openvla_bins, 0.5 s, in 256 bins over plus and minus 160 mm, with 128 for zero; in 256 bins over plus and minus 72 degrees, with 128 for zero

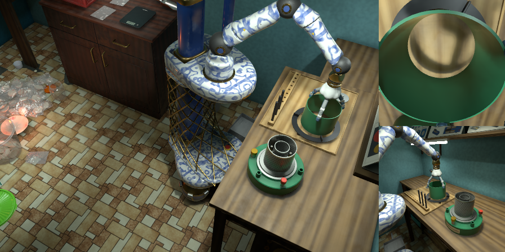R 626 -87 1642, 1 64 77, 49 67 -56, 142, tips 0 -86 143, 74 42 144, -74 42 144. Base. Camera 1340, 0 -65 -76

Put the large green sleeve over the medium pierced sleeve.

95 113 56 128 128 128 251 128 128 128 128 128 128 128 128 128 128 128 128
